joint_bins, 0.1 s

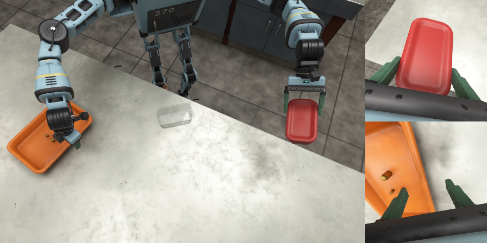R joints 123 55 -120 56 -86 80 54, 546 -602 73, -8 -22 -97, 80 57 -19, 76. L joints 116 29 -79 54 77 -55 -16, 792 253 259, 71 -19 -68, -53 -78 -33, 97. Torso joints 437. Camera 1036 -293 1018, -40 15 -90, 33 95 1

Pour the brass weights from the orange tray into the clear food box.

127 128 128 127 128 127 127 177 128 128 128 128 128 128 128 202 128
